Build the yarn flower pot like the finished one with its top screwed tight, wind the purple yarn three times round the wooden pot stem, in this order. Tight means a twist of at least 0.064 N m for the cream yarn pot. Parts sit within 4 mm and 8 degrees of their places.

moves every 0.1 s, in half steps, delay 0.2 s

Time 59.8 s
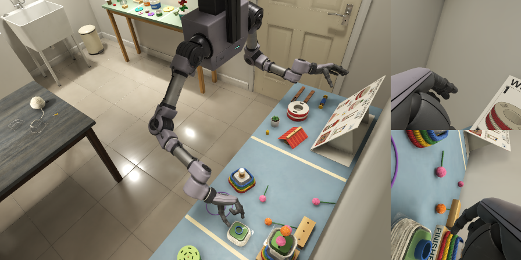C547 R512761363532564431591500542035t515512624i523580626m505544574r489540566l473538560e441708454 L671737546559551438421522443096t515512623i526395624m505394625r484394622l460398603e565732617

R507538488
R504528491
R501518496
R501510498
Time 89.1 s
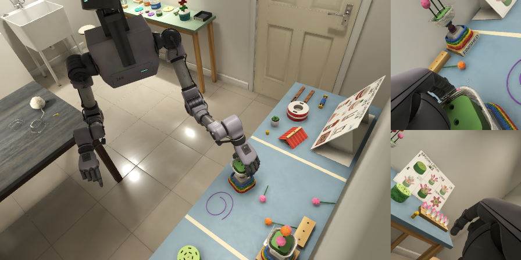C547 R367730402507586450543452424032t515514625i523579626m505543574r489540566l473537559e329735514 L526750422499599512453489588091t516516621i525408626m505411626r486412622l464414609e475722503

L498506503500542500500i502507501m501515498l495501500
L498506503500542500500i502507501m501515498l495501500
L498506503500542500500i502507501m501515498l495501500
L498506503500540500500i502507501m501515498l495501500
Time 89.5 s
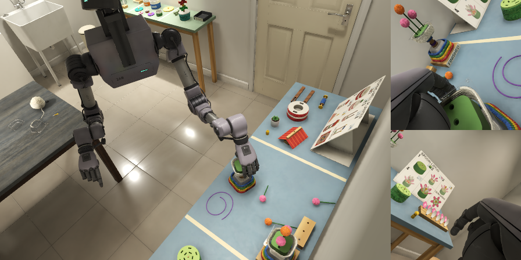C547 R367730402507586450543452424032t515514625i523579626m505543574r489540566l473537559e329735514 L525750421502599512481489597091t516516621i525408626m505411626r486412622l464414609e479722504

L498506506500540500500i502507501m501515498l495501500
L498506506500540500500i502507501m501515498l495501500
L499506504500540500500i502507500m501514498l495502500
L498506503500542500500i502507501m501514498l495502500
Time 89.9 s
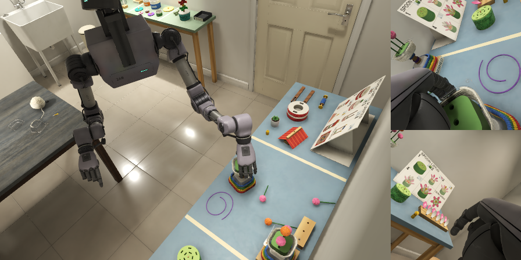C547 R367730402507586450543452424032t515514625i523579626m505543574r489540566l473537559e329735514 L525750422506599511508489599091t516516621i525408626m505411626r486412622l464414608e484720505

L498506503500542500500i502506501m501515498l495501500
L499506504500542500500i502505501m501516498l495501500
L499506504500540500500i502507501m501516498l495501501
L499506504499538502500i502507501m501515498l495501501
